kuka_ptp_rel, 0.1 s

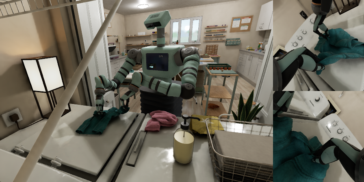R joints 39 21 -17 90 60 -92 27, 563 -135 69, 4 1 -100, 86 50 4, 0, tips 12 29 106, 18 40 105, 6 42 106. L joints 55 23 -56 106 56 -105 98, 463 -22 86, 5 -5 -100, -97 21 -6, 0, tips 13 -32 106, 19 -42 106, 5 -40 107. Torso joints 342. Base. Camera 1013 470 470, -76 -55 -35, -57 82 -6

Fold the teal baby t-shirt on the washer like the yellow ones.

R: PTP_REL {A1 -0.10, A2 0.35, A3 0.27, A4 0.67, A5 0.10, A6 -0.48, A7 0.53}
